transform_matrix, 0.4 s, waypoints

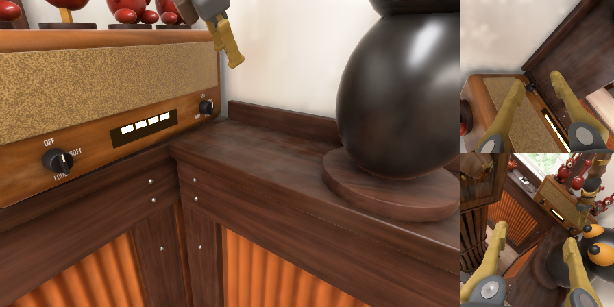R 401 -55 267, -30 87 -39, 86 43 29, 100. L 560 375 186, 64 9 -77, -36 -84 -40, 48. Camera 165 57 215, 71 56 -43, 62 -79 -1
right matrix: -0.417 0.856 -0.304 0.401 0.247 0.429 0.869 -0.055 0.875 0.288 -0.390 0.267; gripper: 0.100
left matrix: 0.681 -0.364 0.635 0.560 -0.532 -0.842 0.088 0.375 0.503 -0.398 -0.767 0.186; gripper: 0.048

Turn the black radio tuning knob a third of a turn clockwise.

right matrix: -0.418 0.856 -0.305 0.401 0.247 0.430 0.868 -0.055 0.874 0.288 -0.391 0.267
left matrix: 0.726 -0.372 0.578 0.569 -0.559 -0.809 0.182 0.380 0.400 -0.455 -0.795 0.191
